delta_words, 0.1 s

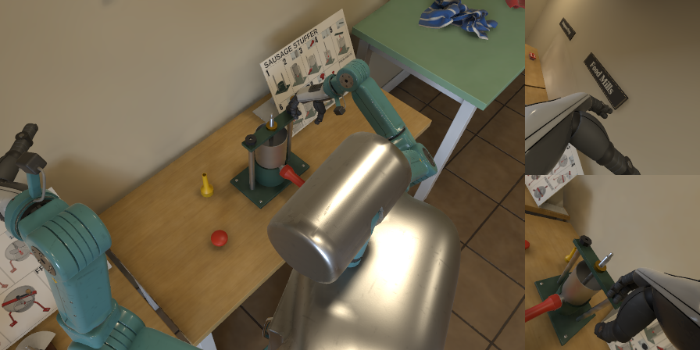R 133 1014 909, 0 100 0, -90 0 43, 46, tips 15 15 124, 23 77 125, 5 75 125. L -372 486 386, -28 11 95, 95 -14 30, 96, tips 15 12 123, 21 -106 124, 4 -106 125. Base. Camera 2048, 0 82 57, 100 0 0

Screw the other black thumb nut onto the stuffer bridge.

R left 24 down 2 near 1 tipaway 0 open 2t500500500i500501500m501504501 L left 1 B500500500
